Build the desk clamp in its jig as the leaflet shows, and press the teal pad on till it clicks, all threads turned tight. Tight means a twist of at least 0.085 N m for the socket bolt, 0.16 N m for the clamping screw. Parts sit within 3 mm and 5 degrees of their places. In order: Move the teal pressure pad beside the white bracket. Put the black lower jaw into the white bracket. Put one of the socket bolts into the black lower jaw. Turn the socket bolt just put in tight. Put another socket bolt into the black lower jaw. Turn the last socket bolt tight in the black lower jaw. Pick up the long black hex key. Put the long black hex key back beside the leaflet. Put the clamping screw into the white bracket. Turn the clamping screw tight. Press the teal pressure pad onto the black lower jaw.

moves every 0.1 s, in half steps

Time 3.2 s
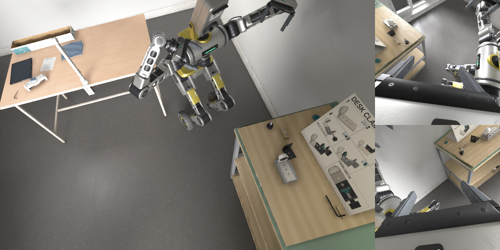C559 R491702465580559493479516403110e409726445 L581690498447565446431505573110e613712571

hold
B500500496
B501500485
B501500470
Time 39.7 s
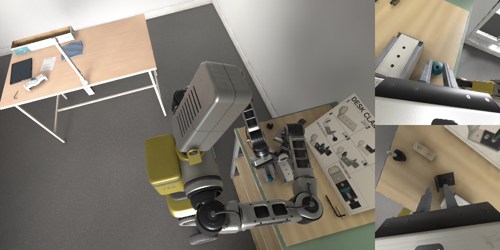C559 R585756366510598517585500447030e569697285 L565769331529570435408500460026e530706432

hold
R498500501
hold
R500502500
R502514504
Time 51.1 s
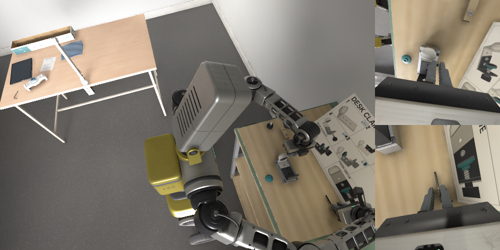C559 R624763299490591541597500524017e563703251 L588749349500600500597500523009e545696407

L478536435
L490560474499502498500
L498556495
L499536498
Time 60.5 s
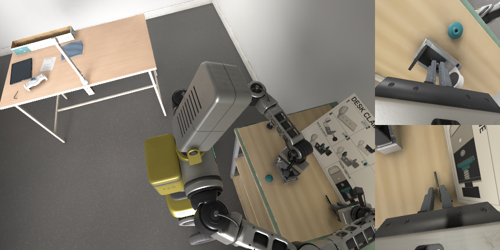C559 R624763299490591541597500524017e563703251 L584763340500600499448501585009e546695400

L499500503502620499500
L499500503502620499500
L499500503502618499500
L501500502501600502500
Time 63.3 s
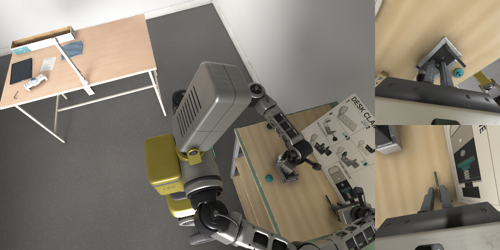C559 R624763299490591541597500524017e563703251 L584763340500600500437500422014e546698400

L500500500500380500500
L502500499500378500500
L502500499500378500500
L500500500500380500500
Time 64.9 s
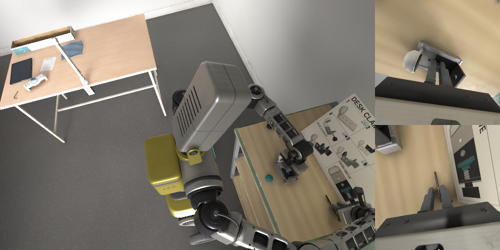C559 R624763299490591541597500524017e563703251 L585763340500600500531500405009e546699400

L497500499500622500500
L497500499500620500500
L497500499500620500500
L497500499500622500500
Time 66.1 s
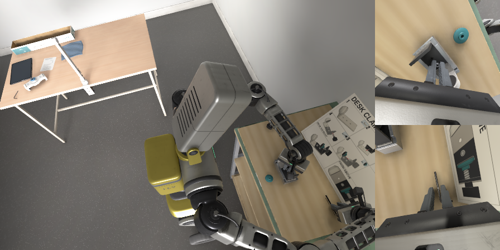C559 R624763299490591541597500524017e563703251 L584763340500600500430500571009e546695400

L499500503500620500500
L499500503500622500500
L501500502503622501500
L501500502503618501500
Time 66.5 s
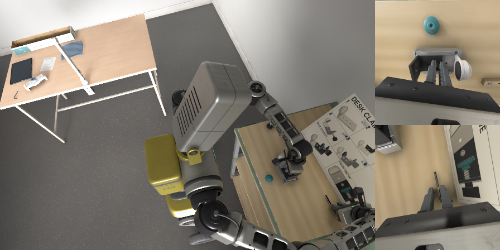C559 R624763299490591541597500524017e563703251 L584763340500600500512500599009e547695400

L501500502500598500500
L501500502500576500500
L501500502500554500500
L501500502500528500510
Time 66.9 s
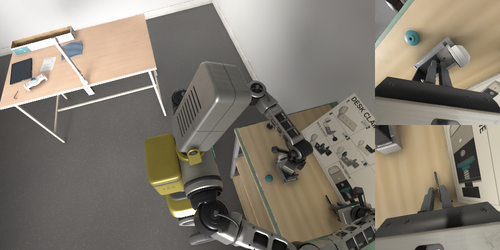C559 R624763299490591541597500524017e563703251 L584763340500600500566500576009e547694400

L501500502500468500505
L500500500500410500500
L499500498500384500500
L499500498500380500500
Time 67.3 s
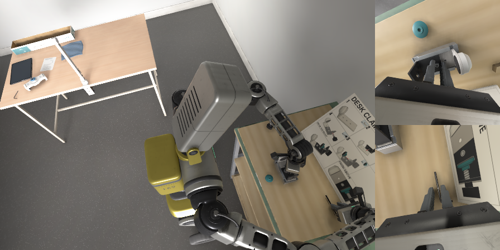C559 R624763299490591541597500524017e563703251 L584763340500600500532500595014e547695400

L498500501500380500500
L498500501500378500500
L499500498500378500500
L499500498500380500500
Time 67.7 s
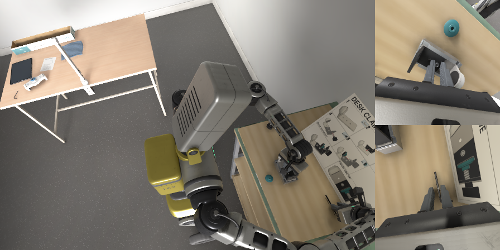C559 R624763299490591541597500524017e563703251 L584763340500600500437500578014e546696401

L499500498500380500500
L500500500500378500500
L502500499500378500500
L502500499500380500500
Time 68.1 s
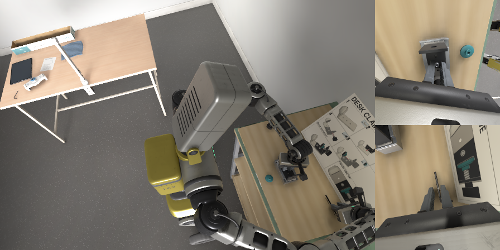C559 R624763299490591541597500524017e563703251 L584763340500600500400500500014e546697400

L499500498500380500500
L499500498500378500500
L500500500500378500500
L502500499500388500500
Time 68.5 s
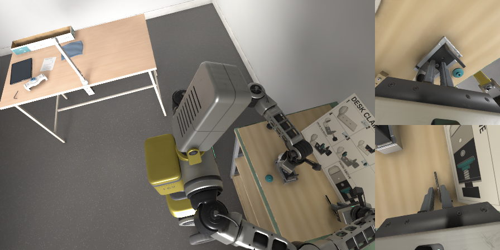C559 R624763299490591541597500524017e563703251 L584763340500600500437500422014e546698400

L502500499500430500500
L500500500500474500500
hold
hold
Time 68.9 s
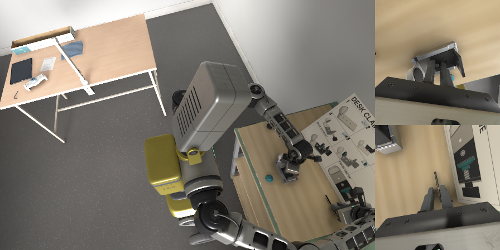C559 R624763299490591541597500524017e563703251 L584763340500600500465500406014e546698400

L500500500500450500500
L502500499500400500500
L502500499500382500500
L500500500500380500500
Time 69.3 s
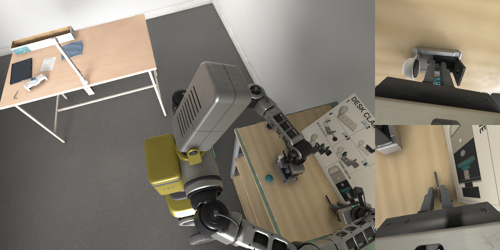C559 R624763299490591541597500524017e563703251 L584763340500600500521500402014e546699400

L500500500500378500500
L501500502500382500500
L501500502500400500500
L501502502500424500500
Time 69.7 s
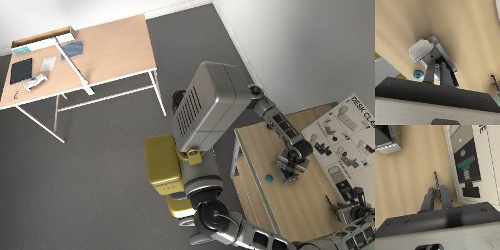C559 R624763299490591541597500524017e563703251 L585763340500600500587500450014e545701400

L500500500500446500500e503496497
L500500500501472502487
L500500500500532500500
L500500500500590500500
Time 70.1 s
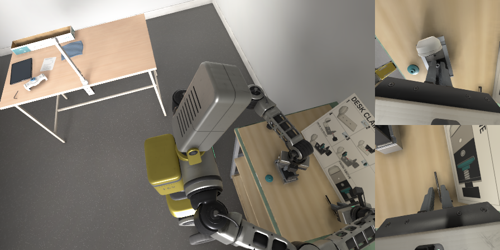C559 R624763299490591541597500524017e563703251 L584763340500600500593500463009e546701400

L499500498500616500500
L499500498500620500500
L499500498500622500500
L499500498500622500500
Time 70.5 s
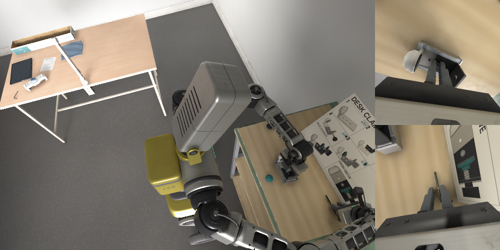C559 R624763299490591541597500524017e563703251 L584763340500600500531500405009e546699400

L499500498500622500500
L497500499500622500500
L497500499500620500500
L497500499500620500500
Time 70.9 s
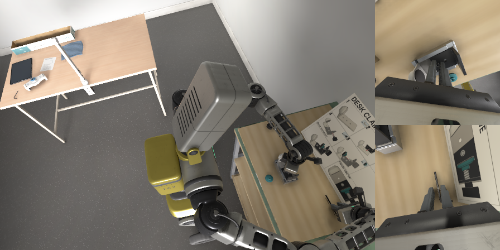C559 R624763299490591541597500524017e563703251 L584764340500600500445501416009e546697400

L497500499500622500500
L497500499500622500500
L498500501501620502500
L498500501501620502500
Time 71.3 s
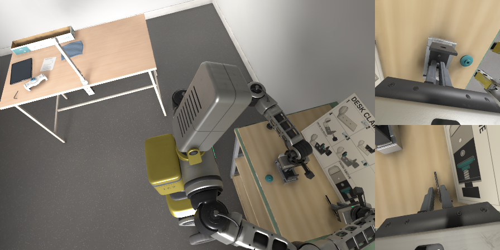C559 R624763299490591541597500524017e563703251 L584764340501600500400501490009e546696400

L498500501501622502500
L498500501500622500500
L498500501500620500500
L499500503501620502500
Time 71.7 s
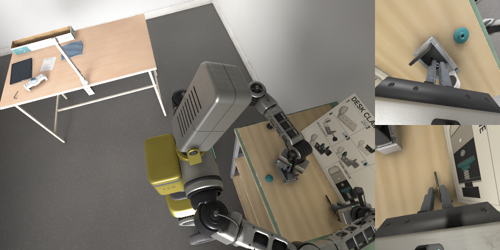C559 R624763299490591541597500524017e563703251 L584764340501600500430501571009e546695400

L499500503501620502500
L499500503501620502500
L499500503500622500500
L501500502502618499500
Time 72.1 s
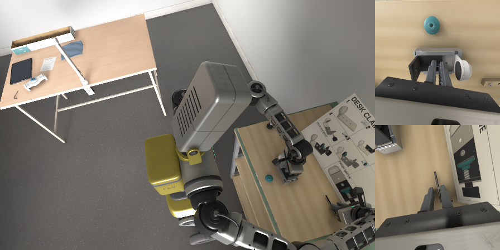C559 R624763299490591541597500524017e563703251 L584764340500600499512501599009e547695400

L501500502502600499500
L501500502500576500500
L501500502500552500500
L501500502500526500510
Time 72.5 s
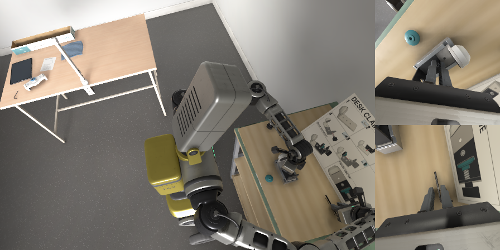C559 R624763299490591541597500524017e563703251 L584764340500600500565500576009e547694400

L501500502500468500505
L500500500500412500500
L499500498500386500500
L497500499500380500500
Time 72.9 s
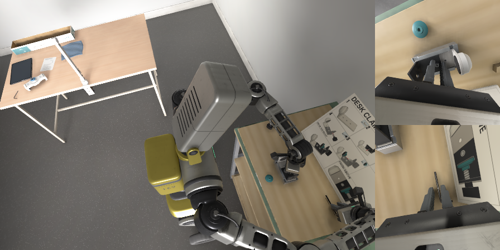C559 R624763299490591541597500524017e563703251 L584764340500600500522500598014e547695400

L498500501500378500500
L500500500500378500500
L499500498500380500500
L499500498500380500500
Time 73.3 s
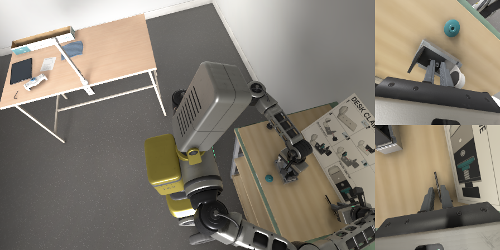C559 R624763299490591541597500524017e563703251 L584764340500600500438500578014e546695400

L500500500498378501500
L500500500498378501500
L500500500500380500500
L499500498500380500500
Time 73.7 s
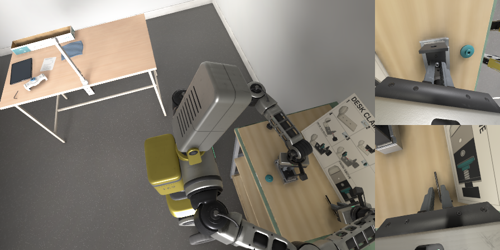C559 R624763299490591541597500524017e563703251 L584764340500600500400500500014e546696401

L501500497500378500500
L502500499500378500500
L500500500500380500500
L500500500500380500500
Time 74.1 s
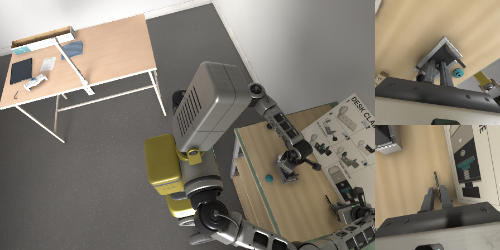C559 R624763299490591541597500524017e563703251 L584764340500600500437500422014e546698400

L500500500500378500500
L502500499500378500500
L502500499500380500500
L500500500500380500500
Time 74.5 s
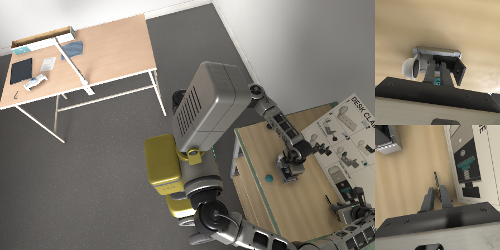C559 R624763299490591541597500524017e563703251 L584764340500600500521500402014e546699400

L501502502500378500500
L501500502500382500500
L501500502500400500500
L500500500500426500500
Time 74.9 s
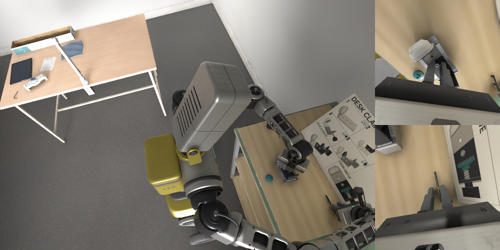C559 R624763299490591541597500524017e563703251 L585764340500600500587500450014e545701400

L500500500500458500500
hold
hold
hold
